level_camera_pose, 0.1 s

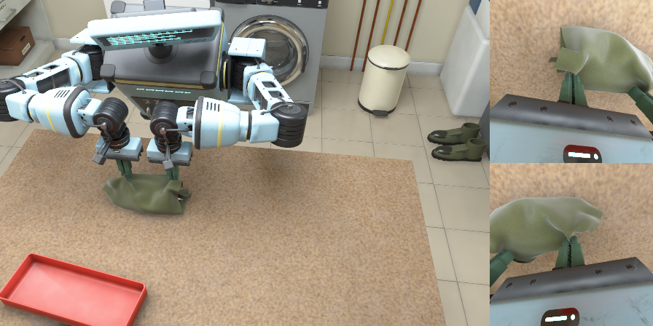R -330 923 888, 1 100 0, -99 1 12, 3. L -195 923 872, -1 100 1, -99 -1 12, 2. Base. Camera 995, 0 70 71, 100 -1 0
R417731472501600500401501512003 L451731468499600501401499512002 B500500500

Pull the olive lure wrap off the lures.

R417728469500600503401500512005 L451728465501600503401500512000
